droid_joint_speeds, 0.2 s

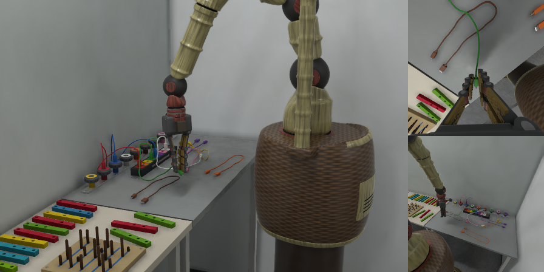R joints -27 10 43 104 14 26 -133, 403 223 106, -9 7 -99, -55 -84 -1, 11. Torso joints 296. Base. Camera -620 1695 734, 51 -81 -28, -85 -53 0

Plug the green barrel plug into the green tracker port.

[0.17, -0.26, -0.12, 0.17, -1.21, -0.15, 0.88, 1.00, 0.000, 0.000, 0.000, 0.00]
